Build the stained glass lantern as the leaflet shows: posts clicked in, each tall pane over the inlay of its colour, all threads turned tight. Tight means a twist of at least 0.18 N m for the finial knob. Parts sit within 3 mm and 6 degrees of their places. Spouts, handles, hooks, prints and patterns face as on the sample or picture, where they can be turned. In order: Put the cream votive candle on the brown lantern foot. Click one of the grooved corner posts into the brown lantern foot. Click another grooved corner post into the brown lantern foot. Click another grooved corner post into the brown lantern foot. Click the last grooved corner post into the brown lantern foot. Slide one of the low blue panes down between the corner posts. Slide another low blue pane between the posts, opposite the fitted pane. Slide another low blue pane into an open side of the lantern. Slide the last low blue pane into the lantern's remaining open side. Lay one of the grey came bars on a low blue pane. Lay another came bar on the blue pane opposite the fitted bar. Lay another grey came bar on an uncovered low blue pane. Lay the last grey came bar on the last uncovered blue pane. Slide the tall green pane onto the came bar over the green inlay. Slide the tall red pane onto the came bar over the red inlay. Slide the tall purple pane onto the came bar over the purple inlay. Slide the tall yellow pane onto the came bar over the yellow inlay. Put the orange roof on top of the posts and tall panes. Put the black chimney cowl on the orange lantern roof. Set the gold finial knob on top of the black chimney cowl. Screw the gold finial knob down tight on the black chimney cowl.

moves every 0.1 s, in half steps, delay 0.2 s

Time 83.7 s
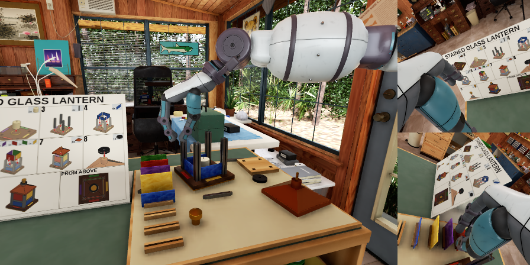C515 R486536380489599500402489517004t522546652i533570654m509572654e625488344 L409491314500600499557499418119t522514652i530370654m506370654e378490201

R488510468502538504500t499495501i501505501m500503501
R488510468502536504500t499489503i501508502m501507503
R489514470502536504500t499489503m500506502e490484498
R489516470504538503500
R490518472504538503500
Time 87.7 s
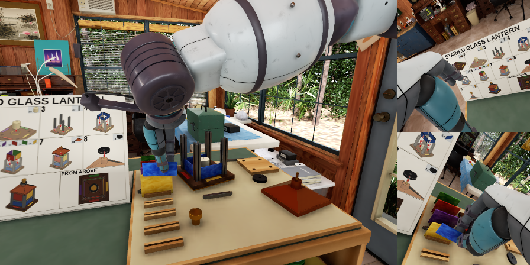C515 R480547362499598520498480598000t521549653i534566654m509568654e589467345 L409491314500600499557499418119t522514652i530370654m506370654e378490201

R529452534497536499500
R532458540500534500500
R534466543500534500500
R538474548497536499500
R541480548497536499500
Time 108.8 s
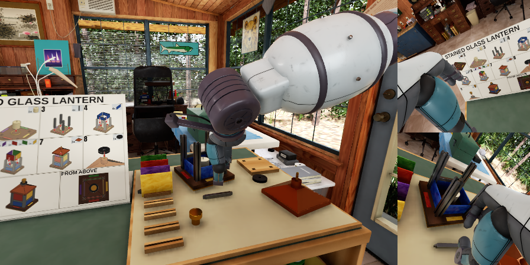C515 R513562370501599510521490597008t524538633i526579635m508554593e615474342 L409491315500600499557499418119t522514652i530370654m506370654e378490201

hold
hold
R500512500
R500522500
R500530500
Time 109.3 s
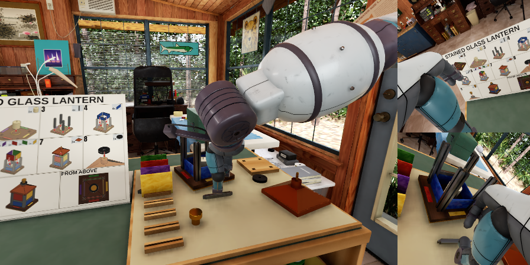C515 R513566369502599510523490597008t524538633i526579635m508554593e613474343 L409491314500600499557499418119t522514652i530370654m506370654e378490201

R500530500
R502526499
R502520499t500501500i500499500
R500512500t500504500i500495500
hold
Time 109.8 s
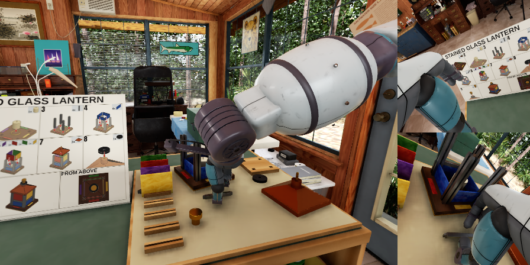C515 R513573369502599510523490597008t524538633i526579635m508554593e611477345 L409491314500600499557499418119t522514652i530370654m506370654e378490201

R500502500t500504500i500495500
Rt500503500i500495500
R500502500i500495500
Rt500503500i500495500
Rt500504500i500499500
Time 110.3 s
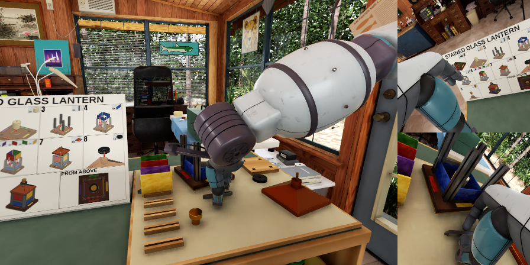C515 R513575369502599510523490597000t524543634i527572635m508554593e611477345 L409491314500600499557499418119t522514652i530370654m506370654e378490201

Rt501502499i501498499m500500499
R501498502500498500500t501506496i501493496m500500497
R501480502500496500500t502510494i502488493m500499496
R500456500500492500500t501510494m500500496
R498432501500482500500t501512494i502489494m500500496e542486480
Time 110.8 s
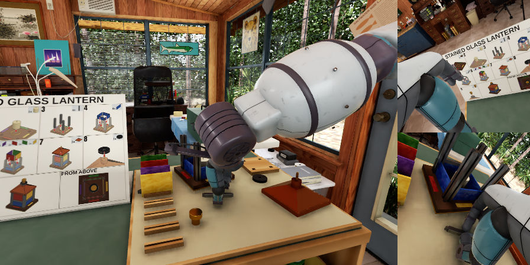C515 R513574369502599510522490597000t524545632i527569635m509554591e611477345 L409491314500600499557499418119t522514652i530370654m506370654e378490201

R500416504500472500500m500500496e563490474
R499408512500466500500i502488494m500500496e570494470
R497408520500462500500m500500496
R493416535500462500500
R490426550498464501500m500500496
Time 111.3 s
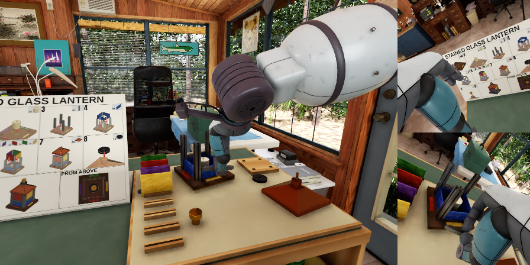C515 R513556370500599510503490599000t524545633i527569635m509554585e624474339 L409491314500600499557499418119t522514652i530370654m506370654e378490201

R489444565498466501500
R487466570501470502500
R489494557501478502500m500501498
R493514538501486502500
R496514518
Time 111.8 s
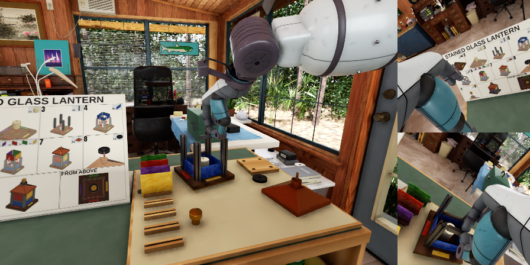C515 R510538384497600509471490595000t524545633i527568635m509554580e634475335 L409491314500600499557499418119t522514652i530370654m506370654e378490201

hold
hold
hold
R500504500502500499500
hold
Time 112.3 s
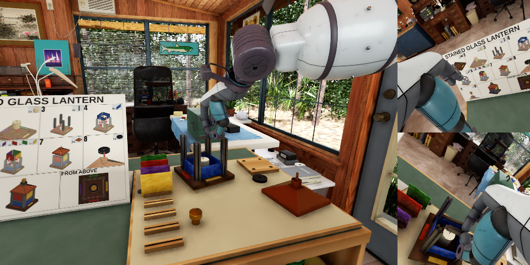C515 R509540389496599510465490593000t524545633i527568635m509555579e634477335 L409491314500600499557499418119t522514652i530370654m506370654e378490201

R499504498501500497500
R501504497
R500508500
R500510500
R500512500
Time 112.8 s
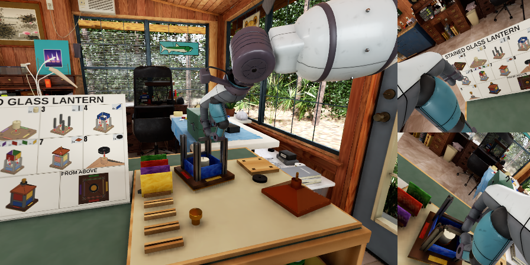C515 R509541389497599510464489593000t524545633i527568635m509555579e633477336 L409491314500600499557499418119t522514652i530370654m506370654e378490201

R500512500
hold
hold
hold
R500490500
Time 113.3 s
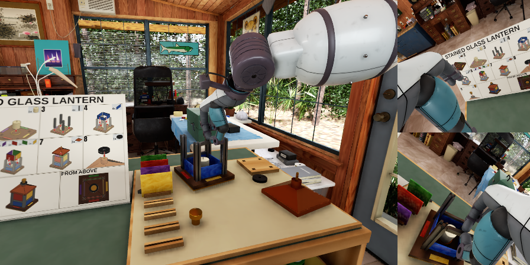C515 R509544389497599510465489593000t524545633i527568635m509555579e633477336 L409491314500600499557499418119t522514652i530370654m506370654e378490201

R500478500
R499472498e504498498
R499474498
hold
R501496502
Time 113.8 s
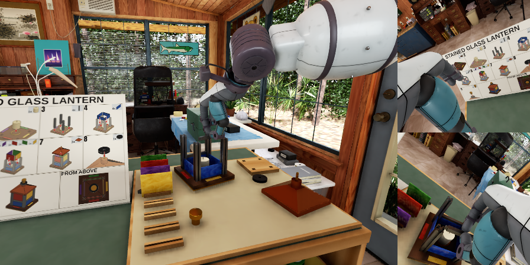C515 R509539389497599510464489593000t524545633i527568635m509555579e633477336 L409491314500600499557499418119t522514652i530370654m506370654e378490201

hold
hold
R501506502494502501500
R500512504490502503500
R500514504
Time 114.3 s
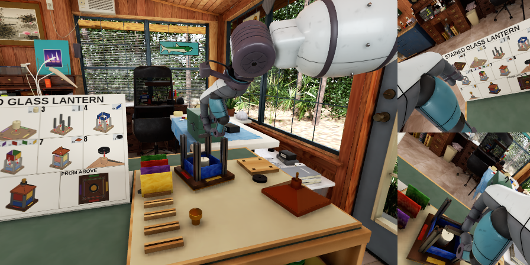C515 R509538389497599510465490593000t524545633i527568635m509555579e633476335 L409491314500600499557499418119t522514652i530370654m506370654e378490201

R501516502497500499500
R500514500
R499512498
R499512498
R500512500
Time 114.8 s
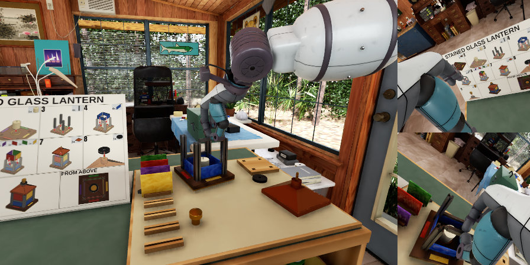C515 R509542390497600505465494594000t524545633i527568635m509555579e633477336 L409491314500600499557499418119t522514652i530370654m506370654e378490201

R501508502t503512495i503488493m500501499
hold
hold
hold
R498518501
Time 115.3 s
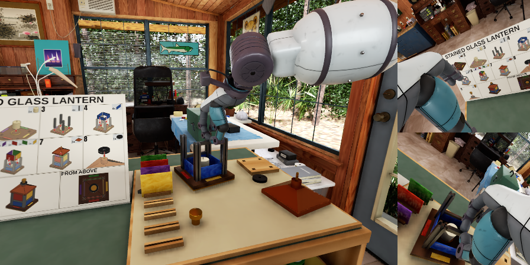C515 R510544390497600505465494594000t525545633i531567635m509556578e633478336 L409491314500600499557499418119t522514652i530370654m506370654e378490201

R498536501
R500548500
R500552500
R498550501
R498542501
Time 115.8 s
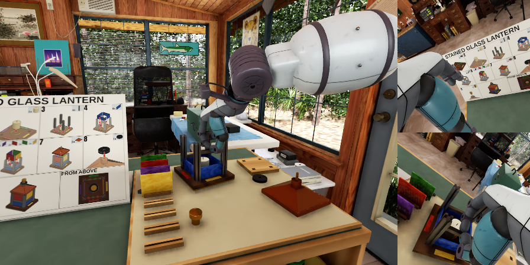C515 R510552389497600505465494594000t524546633i532567635m509556578e633480337 L409491314500600499557499418119t522514652i530370654m506370654e378490201

R500534500
R498524501t502509495i498491494
R498512501t501503498i499497498
Rt501500500i501500500
Rt501500500i502501500
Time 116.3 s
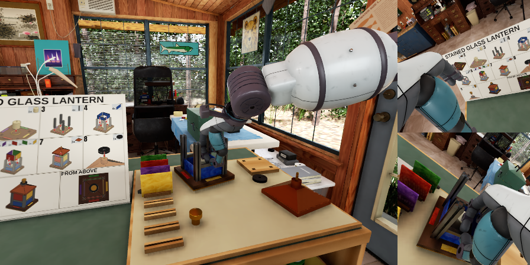C515 R509560389497600506465494594000t523545633i530567635m509556578e631482339 L409491314500600499557499418119t522514652i530370654m506370654e378490201

Rt501499500
Rt500498500i500502500
Rt500496501i500505501m500499502
Rt500495501i498507501m500499506
Rt500495500i497506500m500500507
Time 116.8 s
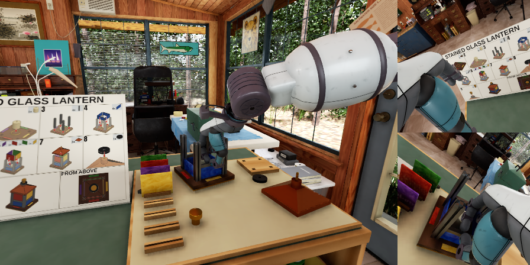C515 R509561390497600506465494594000t524543633i531568635m509556578e631482339 L409491314500600499557499418119t522514652i530370654m506370654e378490201

Rt500498500m500500507
Rt500501500i497501500m500500507
Rt500503500i498500500m500499506
Rm500499505
hold
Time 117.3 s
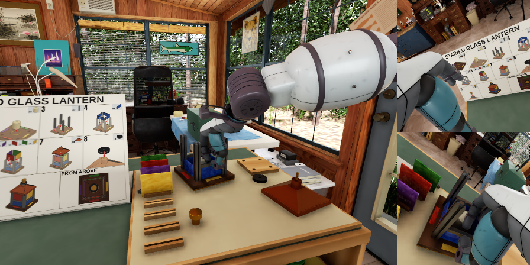C515 R509561390497600506465494594005t524540633i528575635m509555588e631482339 L409491314500600499557499418119t522514652i530370654m506370654e378490201

Rm500500502
hold
R500492500
R500484500
R500476500e505500497
R500472500
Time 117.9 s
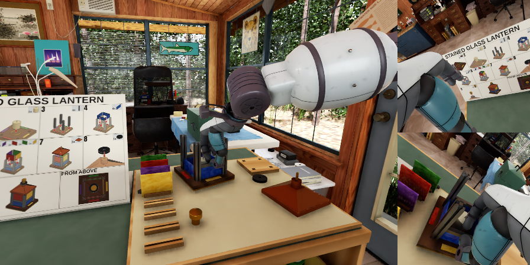C515 R509560390497600506465494594003t524542633i527575635m509554593e631482339 L409491314500600499557499418119t522514652i530370654m506370654e378490201

R500468500
R500466500t500498500i499502500
R500466500t500494500i499505500
R500466500t500491500i499508500
R497462499497500499500t500489501i499510500
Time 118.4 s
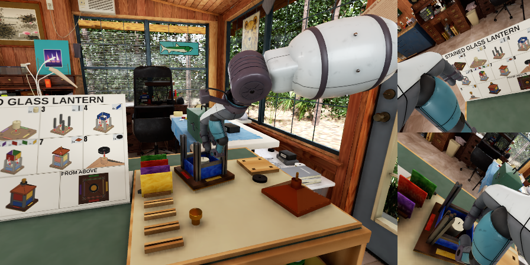C515 R509552390497600506465494594004t524541633i526576635m509554593e632481338 L409491314500600499557499418119t522514652i530370654m506370654e378490201

R494458497496500497500t500489501i498511500
R487454493497498495500t500489502i498511502
R482454491497498495500t497489508i497511508
R478458489495498494500t496489513i497511513
R475460486495498494500t498491515i498511516e470474502
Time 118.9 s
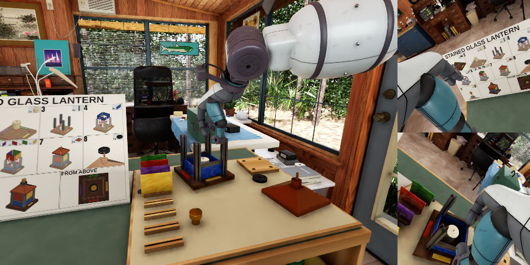C515 R507541388499600503464496593027t524525635i524592637m509554593e631475336 L409491314500600499557499418119t522514652i530370654m506370654e378490201

R471460484497498495500t500491511i499509511
R470464482496498493500t503493506i500506505
R467470479495498494500i500503501
R462478479495500496500t502497501
R462500479497500495500t501497500
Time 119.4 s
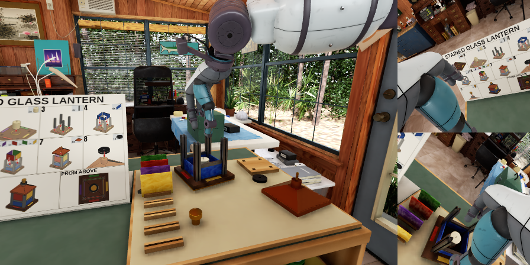C515 R501531385504600500463502593049t522511652i521607654m509554593e622467337 L409491315500600499557499418119t522514652i530370654m506370654e378490201

R467522481496498493500t498498500
R476536488495498494500
R482544491495498496500
R490550494495498496500e478514514
R493550495495498496500e481516515
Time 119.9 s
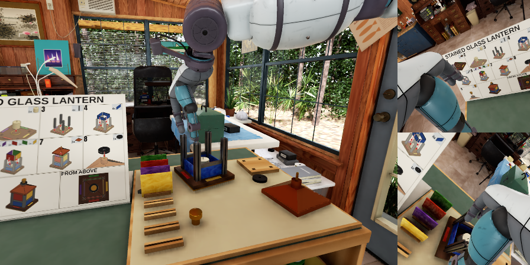C515 R492534379510599495462508592053t522507653i521608654m509554593e611462338 L409491314500600499557499418119t522514652i530370654m506370654e378490201

R492548497497498495500e480514513
R492548497497498495500
R495552498495498494500
R497550499495498494500
R497550499497500495500
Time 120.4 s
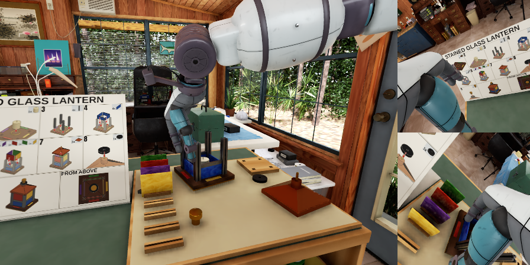C515 R490546378515599492461513591053t522507653i521608654m509554593e605466342 L409491314500600499557499418119t522514652i530370654m506370654e378490201

R497548499497500495500
R497544499497498495500
R498540501498498496500
R500532500
R500528500497500499500
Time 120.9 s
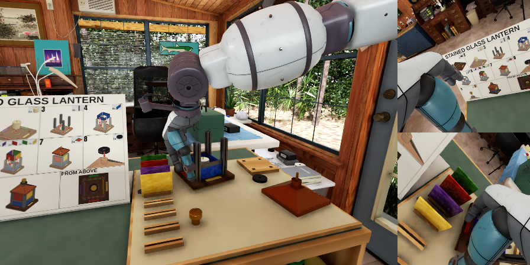C515 R490560378521597488461519590053t522507653i521608654m509554593e599469344 L409491314500600499557499418119t522514652i530370654m506370654e378490201

R500522500
R501516502500500500500e501514506
R509508504
R518504509
R519500510
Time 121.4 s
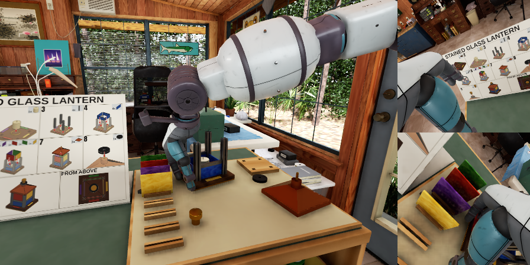C515 R490566378522597488461520590053t522507653i521608654m509554593e597472346 L409491314500600499557499418119t522514652i530370654m506370654e378490201

R523500513
R526502516
R529502516i496501500
R529502516
R525500514i495501499
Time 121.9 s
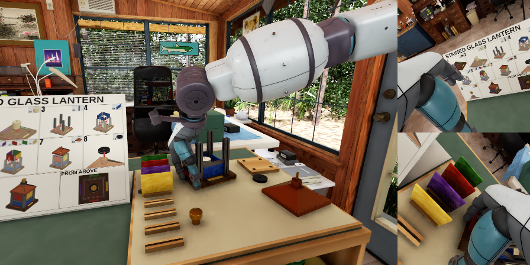C515 R493566380521597488459520589053t522507653i525607655m509554593e602473346 L409491314500600499557499418119t522514652i530370654m506370654e378490201

R512486505i494501499
R497468499i494501499
R494448497i494501499
R497438499i496501500
R500446500i501500500
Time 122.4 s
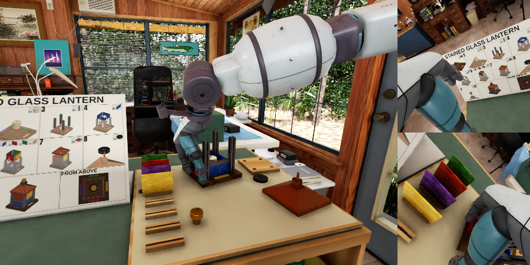C515 R496562382521597488460520589054t521507653i520608654m509554593e605472345 L409491315500600499557499418119t522514652i530370654m506370654e378490201

R500462500
R500480500i502499500
hold
hold
hold
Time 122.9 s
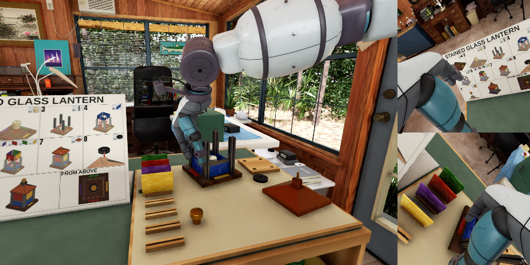C515 R496551381521597488461520590054t521507653i521609654m509554593e606467342 L409491314500600499557499418119t522514652i530370654m506370654e378490201

R495480503t500499500i500501500e503502501
R485462510500498504500t500496500i500504500e500500500
R461470529500494513500t500492500i500508500
R437488549499490521500t500491500i500508500
R423500560498488526500
R419502565499488528500
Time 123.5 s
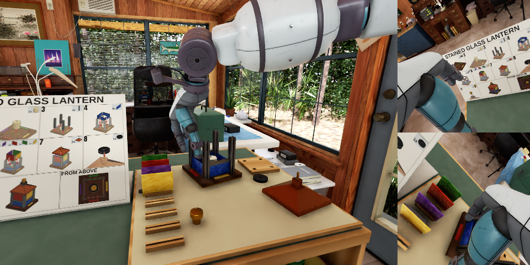C515 R492546384517598488458518589059t521504653i521612655m509554593e605468343 L409491314500600499557499418119t522514652i530370654m506370654e378490201

R419502565497488529500i500501500
R420502562497490529500
R420504562497490529500e461552525
R420506562497488529500
R419508565495488530500
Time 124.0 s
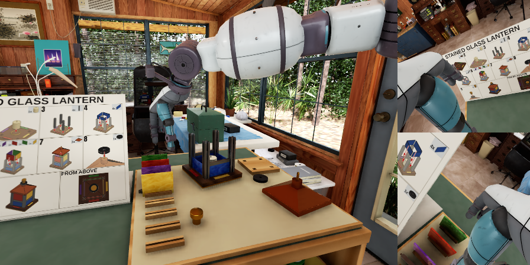C515 R470546401495599486445509583068t521497653i521618654m509554593e595476348 L409491314500600499557499418119t522514652i530370654m506370654e378490201

R420506562495490530500
R435518552497492524500
R451532537499494519500
R474540520
R492538506
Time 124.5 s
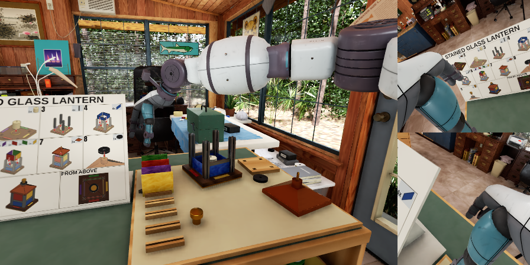C515 R449548417474595480436499577069t521497653i521618654m509554593e581491354 L409491315500600499557499418119t522514652i530370654m506370654e378490201

R500522500501500502500
R502508499
hold
hold
R491516496
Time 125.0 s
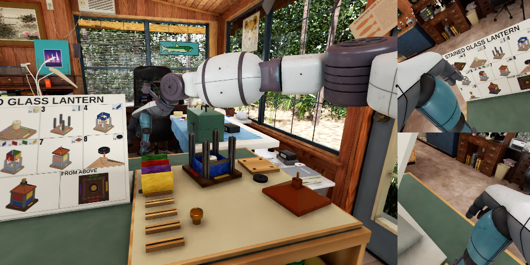C515 R445555420470593479435496576068t521497653i521618654m509554593e578497355 L409491314500600499557499418119t522514652i530370654m506370654e378490201

R484534490
R484548490
R488552495
R495546498
R502534499
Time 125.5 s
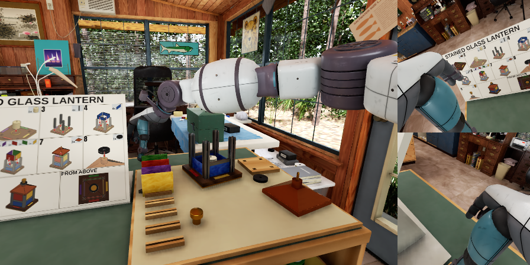C515 R443561418471593479435497576068t521497653i521618654m509554593e576499356 L409491314500600499557499418119t522514652i530370654m506370654e378490201

R512516505
R521504509
R524500512
R526500511
R526500511
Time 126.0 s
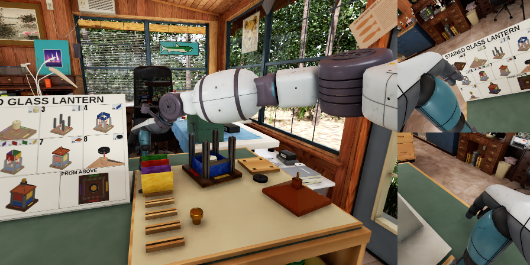C515 R444569419470593479435496576068t521497653i521618654m509554593e577502356 L409491314500600499557499418119t522514652i530370654m506370654e378490201

R523500510
R523500510
R524500512
R526500511
R523498509
